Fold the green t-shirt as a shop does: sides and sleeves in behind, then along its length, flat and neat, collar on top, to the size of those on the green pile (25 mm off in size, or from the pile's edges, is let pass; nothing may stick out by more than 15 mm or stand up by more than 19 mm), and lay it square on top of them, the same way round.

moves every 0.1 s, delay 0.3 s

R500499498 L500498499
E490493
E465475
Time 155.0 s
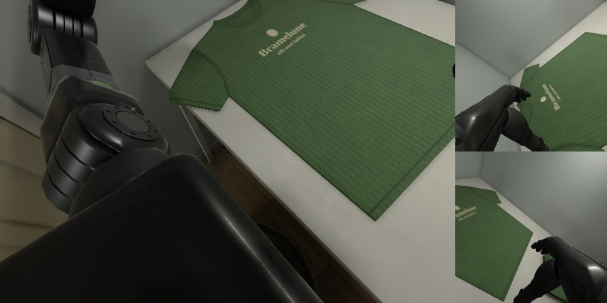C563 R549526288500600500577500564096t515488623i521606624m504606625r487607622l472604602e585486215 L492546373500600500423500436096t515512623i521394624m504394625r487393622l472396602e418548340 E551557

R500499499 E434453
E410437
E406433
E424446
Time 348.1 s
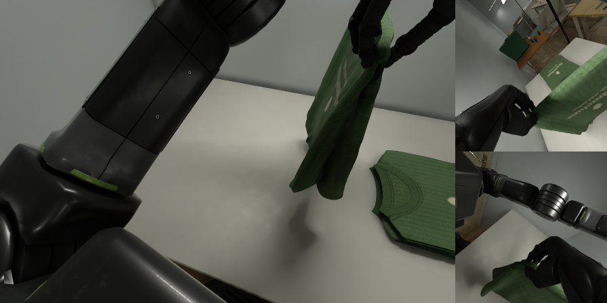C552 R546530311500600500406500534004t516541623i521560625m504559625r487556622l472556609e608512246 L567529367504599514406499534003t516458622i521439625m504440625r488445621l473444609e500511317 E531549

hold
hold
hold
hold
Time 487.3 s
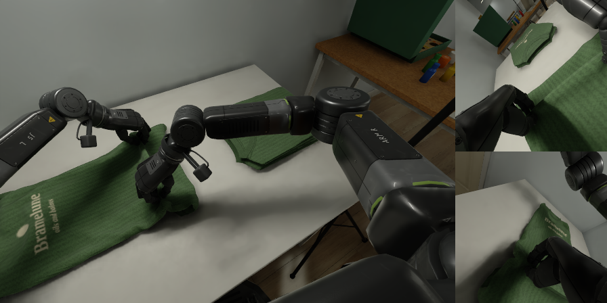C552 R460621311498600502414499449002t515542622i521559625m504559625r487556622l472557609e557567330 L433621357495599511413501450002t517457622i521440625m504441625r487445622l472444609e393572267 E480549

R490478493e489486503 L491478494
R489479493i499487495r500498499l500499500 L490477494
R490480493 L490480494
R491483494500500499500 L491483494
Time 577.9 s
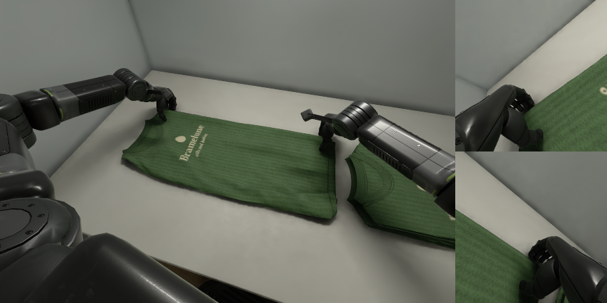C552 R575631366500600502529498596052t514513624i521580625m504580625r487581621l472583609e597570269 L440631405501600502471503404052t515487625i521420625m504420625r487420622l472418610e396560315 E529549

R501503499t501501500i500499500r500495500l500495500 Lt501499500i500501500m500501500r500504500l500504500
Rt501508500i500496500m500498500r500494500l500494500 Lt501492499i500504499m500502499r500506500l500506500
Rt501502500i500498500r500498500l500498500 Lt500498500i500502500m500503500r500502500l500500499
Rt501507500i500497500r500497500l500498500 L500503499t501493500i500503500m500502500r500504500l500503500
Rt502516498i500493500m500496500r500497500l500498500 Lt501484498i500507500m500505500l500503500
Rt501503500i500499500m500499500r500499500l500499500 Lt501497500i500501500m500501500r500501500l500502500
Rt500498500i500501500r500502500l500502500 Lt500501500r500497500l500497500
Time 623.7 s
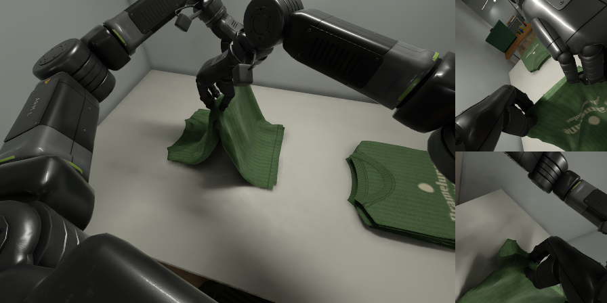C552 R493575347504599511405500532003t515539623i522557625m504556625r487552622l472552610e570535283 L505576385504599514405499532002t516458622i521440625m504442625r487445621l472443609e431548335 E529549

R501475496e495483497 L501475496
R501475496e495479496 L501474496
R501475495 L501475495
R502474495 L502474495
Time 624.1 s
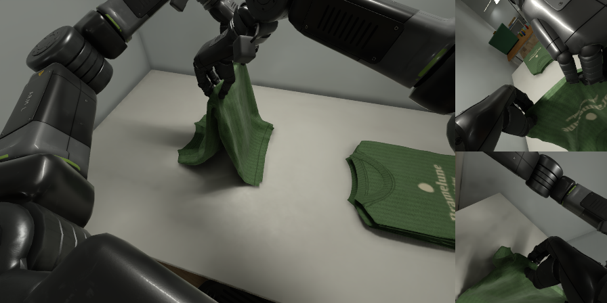C552 R493566346504599511405500532003t515539623i522557625m504556625r487552622l472552610e569529281 L506566384505599514405500532002t516458622i521440625m504442625r487445621l472443609e432543336 E529549

R502473494e496484496 L502473495501499500500
R503474495500499500500e495480494 L503473495
R503473494e495481494 L503474495
R503475494 L503475494
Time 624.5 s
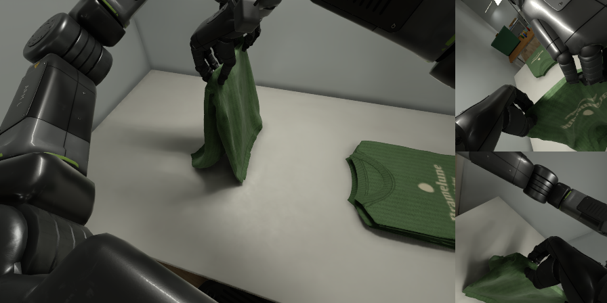C552 R493556345504599511405500532003t515539623i522557625m504556625r487552622l472552610e569522280 L506556382505599514405500532002t516458622i521440625m504442625r487445621l472443609e434539336 E529549

R504476494 L503476494
R505478494 L504477494
R505479494e499487493 L504479495500499500500
R505482493e498484493 L505481494
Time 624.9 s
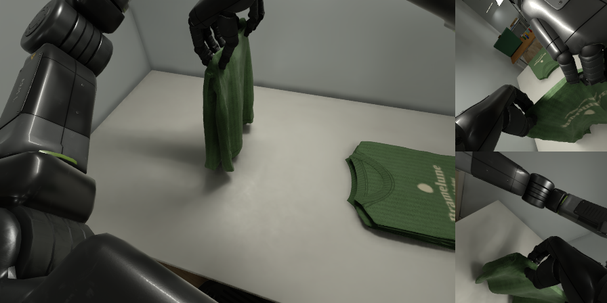C552 R495547344504599511405500531003t515539623i522557625m504556625r487552622l472552610e568516278 L507547381505599515405500532002t516458622i521440625m504442625r487445621l472443609e436534336 E529549

R506484493e500486493 L505484494
R507486493 L506486493
R510487493500499500500 L509488493
R512488492 L512488492
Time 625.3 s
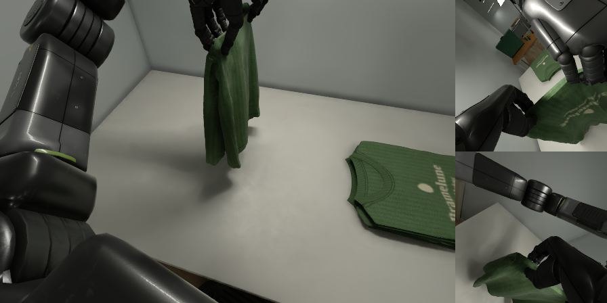C552 R496539342504599511405500531003t515539623i522557625m504556625r487552622l472552610e568510275 L509539379505599515405500531002t516458622i521440625m504442625r487445621l472443609e439530336 E529549

R516489491 L515488491
R518489489 L517489490
R519490489 L520490489500499500500
R520491489 L520491489
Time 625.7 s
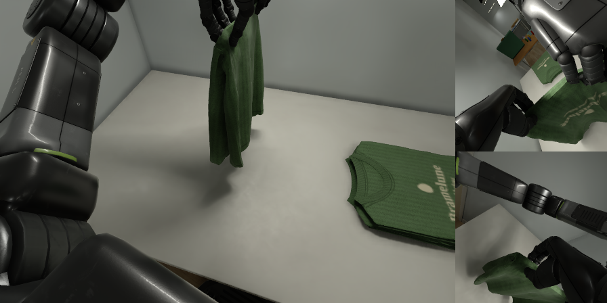C552 R501535339504599511405500530003t515539623i522557625m504556625r487552622l472552610e572508273 L513535377505599515405500531002t516458622i521440625m504442625r487445621l472443609e442527335 E529549

R521493489 L520492489
R521494489 L520494490e512493499
R520496490 L520496491
R519497491500499500500 L519498491
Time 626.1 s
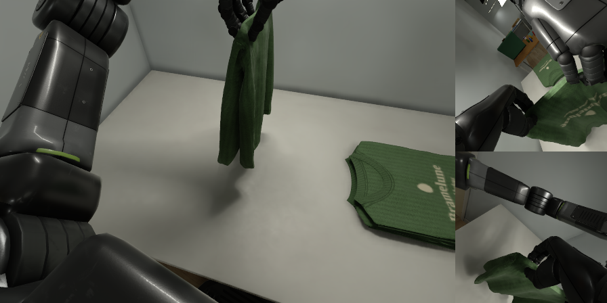C552 R508532336504599511405500530003t515539623i522557625m504556625r487552622l472552610e577507271 L520532374505599515405500530002t516458622i521440625m504442625r487445621l472443609e446526336 E529549

R518499491 L518499491
R519499491 L518499491
R519499491 L519498491
R519498491 L519498491
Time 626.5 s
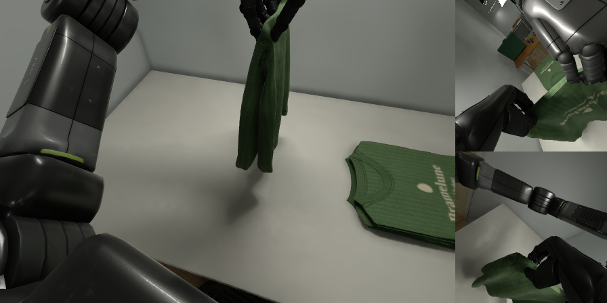C552 R516531332504599511405500530003t515539623i522557625m504556625r487552622l472552610e586508267 L528532370504599515405500530002t516458622i521440625m504442625r487445621l472443609e452524335 E529549

R519498491 L519499492
R519499491 L519499492
R520499492 L520499492
R519499492e513501490 L519498492
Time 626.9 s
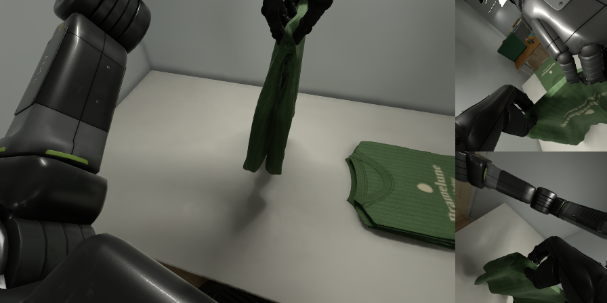C552 R524531330504599511405500530003t515539623i522557625m504556625r487552622l472552610e592510264 L536531367505599515405500530002t516458622i521440625m504442625r487445621l472443609e457523335 E529549

R517498492 L517498492
R514498493 L514499493e509495497
R511498495 L511499494
R508499496 L507498496
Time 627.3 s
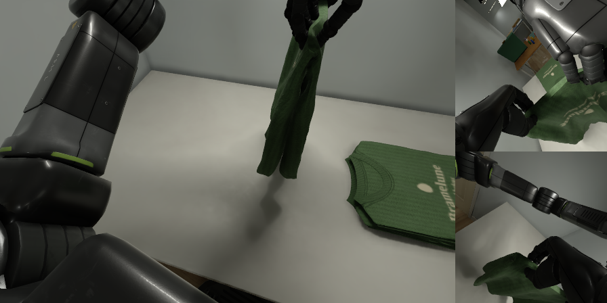C552 R531531327504599511405500530003t515539623i522557625m504556625r487552622l472552610e597510260 L543531365505599514405500530002t516458622i521440625m504442625r487445621l472443609e462522334 E529549

L504499498
L501499499500499500500
hold
hold
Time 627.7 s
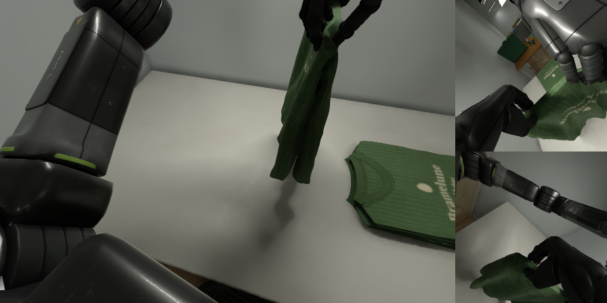C552 R535531326504599511405500530003t515539623i522557625m504556625r487552622l472552610e600511259 L547531364505599515405500530002t516458622i521440625m504442625r487445621l472443609e465521334 E529549

hold
hold
hold
hold
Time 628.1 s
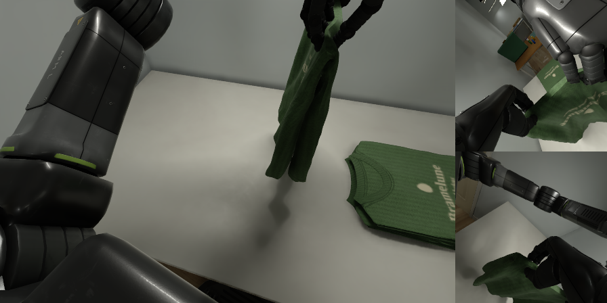C552 R535531326504599511404500530003t515539623i522557625m504556625r487552622l472552610e600511259 L547531364504599515404500529002t516458622i521440625m504442625r487445621l472443609e465521333 E529549

hold
hold
hold
hold
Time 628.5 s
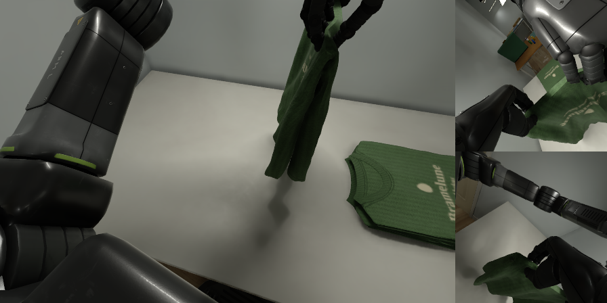C552 R535531326504599511405500530003t515539623i522557625m504556625r487552622l472552610e600511259 L547531364504599514404500529002t516458622i521440625m504442625r487445621l472443609e465521334 E529549

hold
hold
hold
hold
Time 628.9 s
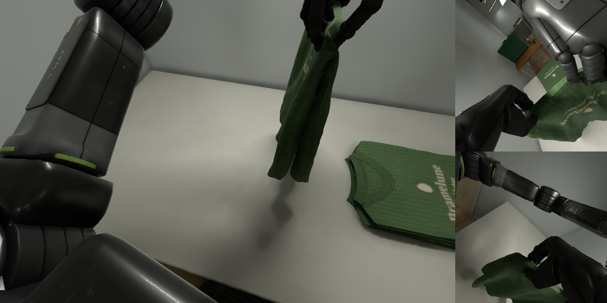C552 R535531326504599511404500530003t515539623i522557625m504556625r487552622l472552610e600511259 L547531364504599514404500529002t516458622i521440625m504442625r487445621l472443609e465521334 E529549

hold
hold
hold
hold
hold
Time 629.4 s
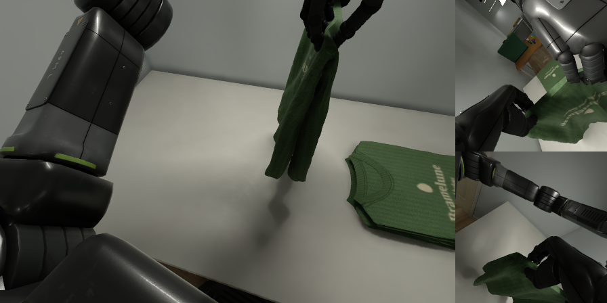C552 R535531326504599511404500530003t515539623i522557625m504556625r487552622l472552610e600511259 L547531364504599514404500529002t516458622i521440625m504442625r487445621l472443609e465521334 E529549

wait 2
R499499498 L498498498 B500500499
R496499498501499500500 L495498498 B501500496
R493498498501498500500 L491498499500499500500 B503500493
R490498498500498500500 L488499499500498500500 B504500490
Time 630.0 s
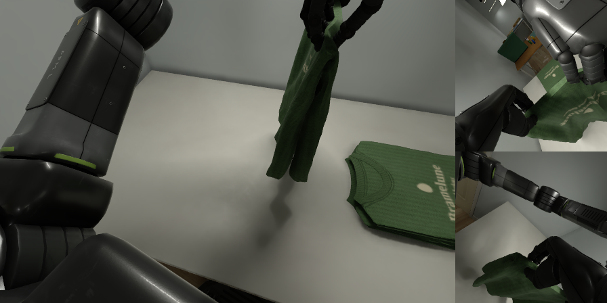C552 R535531326504599511405500530003t515539623i522557625m504556625r487552622l472552610e600511259 L546531364504599514404500529002t516458622i521440625m504442625r487445621l472443609e464521334 E529549

R488499498500497500500 L484500500500497500500 B505499487
R485499497500497500500 L480499498500496500500 B506499484
R483499496500496500500 L478498497500496500500 B507499482
R481499496500496500500 L476498497500496500500 B507499480
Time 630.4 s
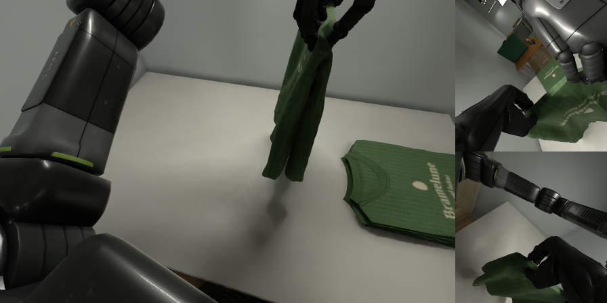C552 R531531326503599511404500527003t515539623i522557625m504556625r487552622l472552610e598511260 L542531364504599515404500527002t516458622i521440625m504442625r487445621l472443609e460522335 E529549

R479499496500495500500 L474499497500496500500 B508499479
R480499495500495500500e489497506 L473499497500495500500 B508500478
R480499494500495500500e489496505 L473499496500495501500 B509500478
R479498494501496500500 L472498496500495501500 B509499478
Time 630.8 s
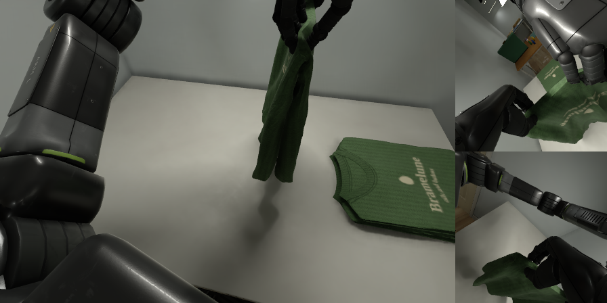C552 R524531325503599512402500521003t515539623i522557625m504556625r487552622l472552610e594511263 L532531363504599515402500521002t516458622i521440625m504442625r487445621l472443609e449524335 E529549

R480498494501496501500 L474498495500496500500 B508499479
R482498494500496501500 L476498495500496500500 B507499480
R483499493500496500500 L478498494500496500500e477500495 B507499481
R484499493500496500500 L480498494500496500500e479501495 B506499483
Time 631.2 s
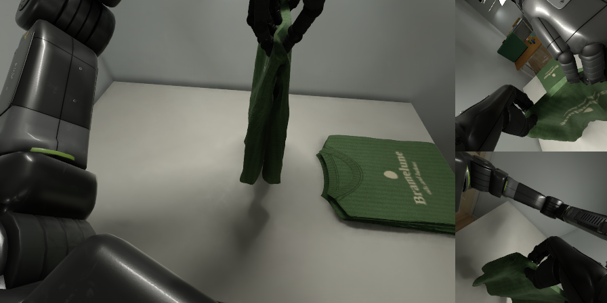C552 R515531323502599512401500515003t515539623i522557625m504556625r487552622l472552610e590509265 L521531362502599515401500514002t516458622i521440625m504442625r487445621l472443609e439526334 E529549

R487499494500497500500 L483499495500497500500e483502496 B505500485
R490499495500497500500 L486499496500498500500 B504500488
R493498496 L489499497500498500500 B504500491
R496499497 L494498497 B502499495
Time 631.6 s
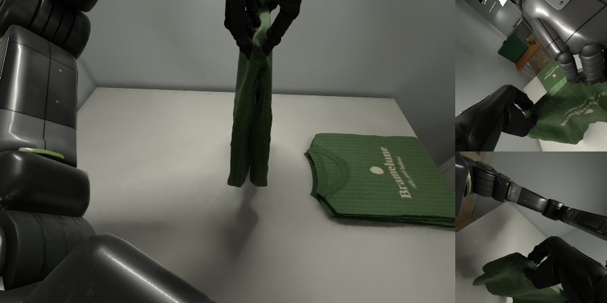C552 R509531321501599512400500510003t515539623i522557625m504556625r487552622l472552610e586509267 L513532361502599515400500509002t516458622i521440625m504442625r487445621l472443609e430527333 E529549

hold
R499499497 L499498497 B500500499
R498498497500499500500 L497498497500499500500 B501500498
R496498498 L495499498 B502500497
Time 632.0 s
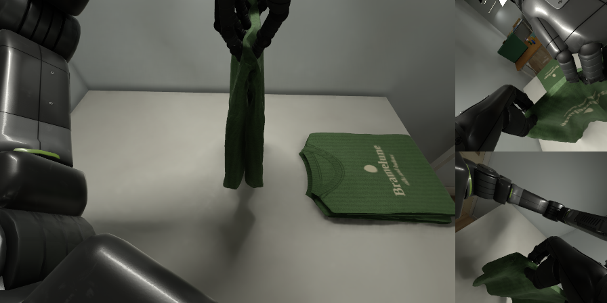C552 R507531321501599512400500508003t515539623i522557625m504556625r487552622l472552610e585509268 L509532360501599515400500507002t516458622i521440625m504442625r487445621l472443609e428527332 E529549

R496499498500499500500 L495499498 B502500495
R495499497501499500500 L494499497500499501500 B502500493
R493499495501498500500 L491499496500498501500 B503500491
R492498494500498500500 L489498495500498500500 B504500491
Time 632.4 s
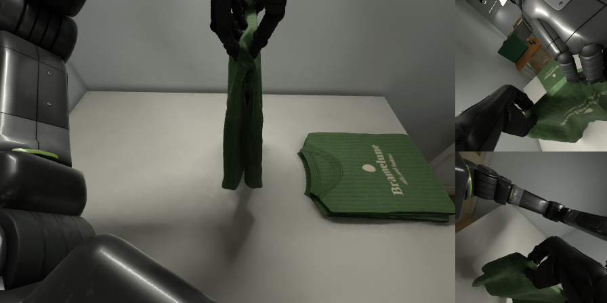C552 R505531320501599511400500507003t515539623i522557625m504556625r487552622l472552610e584509269 L508531360501599515400500506002t516458622i521440625m504442625r487445621l472443609e426528332 E529549

R491498495500497500500 L487498495500498500500 B504500490
R489499495500497500500 L485499495500497500500 B505499488
R488499494500497500500 L484499495500497500500 B505499486
R488499493500497501500 L485499494500497500500 B505499486
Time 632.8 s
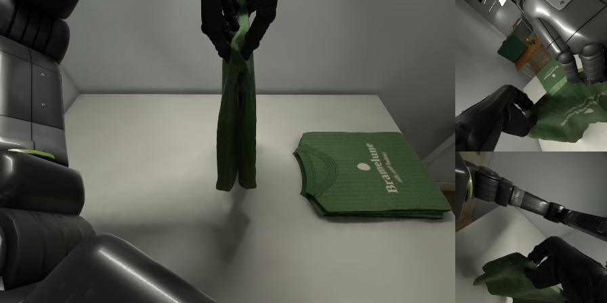C552 R502531319501599512400500504003t515539623i522557625m504556625r487552622l472552610e582509270 L503531359501599515400500504002t516458622i521440625m504442625r487445621l472443609e422528331 E529549

R488499493500497501500 L484498493500497500500 B505500485
R486499492500497500500e490497502 L481498492501496500500 B506500484
R485498493500497500500e489495501 L480498492500496500500 B506499484
R485498492501496500500 L480499492500497500500 B507499484
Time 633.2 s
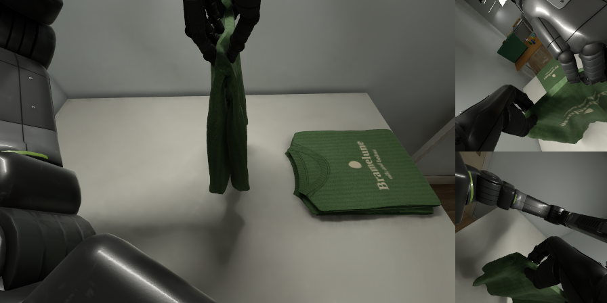C552 R497531317500599512400500500003t515539623i522557625m504556625r487552622l472552610e579509271 L498532357500599515400500500002t516458622i521440625m504442625r487445621l472443609e418529328 E529549

R487499491501496500500 L481498492500497501500 B507499483
R486499491500496500500 L481498491500496501500 B507500482
R485499491500497500500 L480498491500496500500 B506500482
R484498491500497500500 L479498490500496500500 B506499482
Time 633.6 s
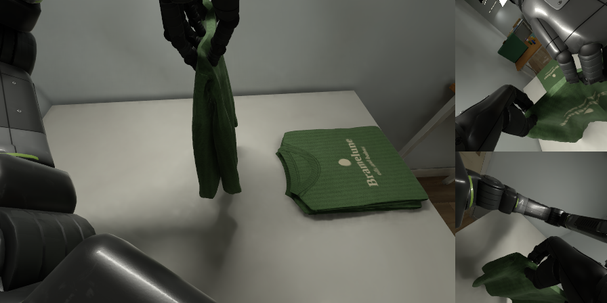C552 R491531315499599512400500494003t515539623i522557625m504556625r487552622l472552610e576508272 L489531354499599515400500494002t516458622i521440625m504442625r487445621l472443609e410531325 E529549

R484498490500496500500 L479499490500496500500 B506499482
R487498490500496500500 L482499490500496500500 B507499483
R487499491500496501500 L482499490500497500500 B507500483
R487499492500497501500 L483499491500497500500 B506499484
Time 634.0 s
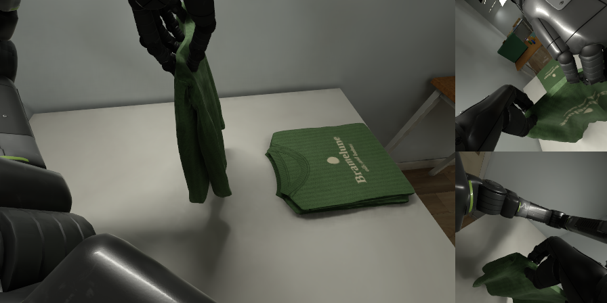C552 R484531312499599512401500489003t515539623i522557625m504556625r487552622l472552610e571507273 L480531351498599515401500489002t516458622i521440625m504442625r487445621l472443609e404533321 E529549

R488499492500497500500 L483498491500497500500 B506499485
R488499490501497500500e490496500 L484498490500497501500 B506499486
R490499491501497500500 L486498490500497501500 B505500486
R490499492500497500500 L487499492500497500500 B504500487
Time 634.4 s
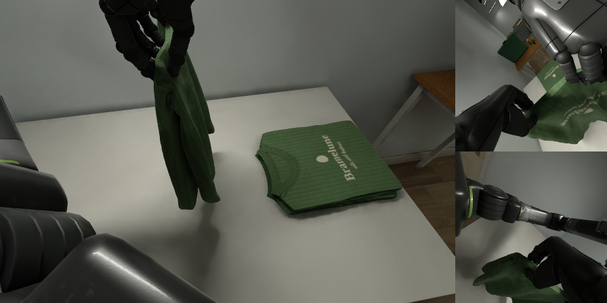C552 R479531308498599511401500484003t515539623i522557625m504556625r487552622l472552610e567507274 L473531348498599515401500484002t516458622i521440625m504442625r487445621l472443609e398535316 E529549

R491498492500497500500 L487498492500497500500 B504500488
R492499493500498500500 L488498493 B504500490
R494499494500498500500 L491499493500498500500 B504500491
R495499494 L493499494 B503499492
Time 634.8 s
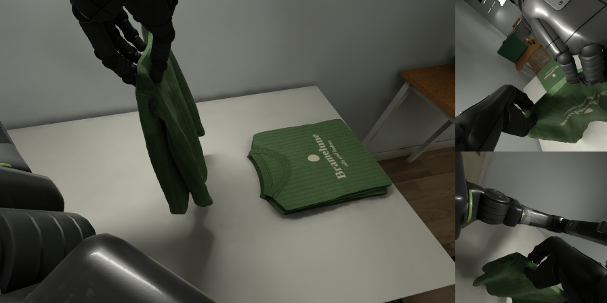C552 R474531306498599512402500480003t515539623i522557625m504556625r487552622l472552610e564507274 L467531345497599515402500480002t516458622i521440625m504442625r487445621l472443609e395536313 E529549

R496499495500499500500 L494499495 B502499493
R497499495500499500500 L496498496500499500500 B502500495
L497498497 B501500497
R499499498 L498499498
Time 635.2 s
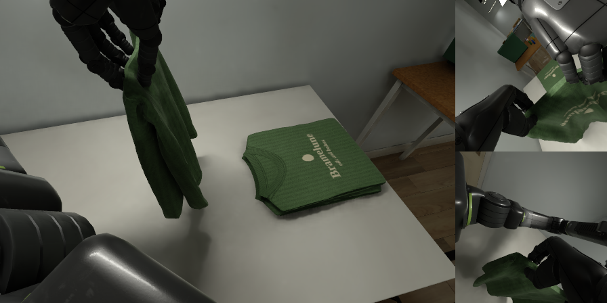C552 R472531304498599511402500478003t515539623i522557625m504556625r487552622l472552610e563507274 L464531343497599515402500478002t516458622i521440625m504442625r487445621l472443609e392537310 E529549

hold
hold
R501498499
hold
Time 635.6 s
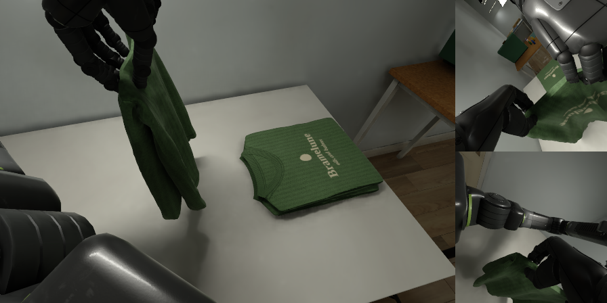C552 R471531303498599511403500477003t515539623i522557625m504556625r487552622l472552610e562507275 L462531342497599515403500477002t516458622i521440625m504442625r487445621l472443609e392538310 E529549

hold
hold
hold
hold
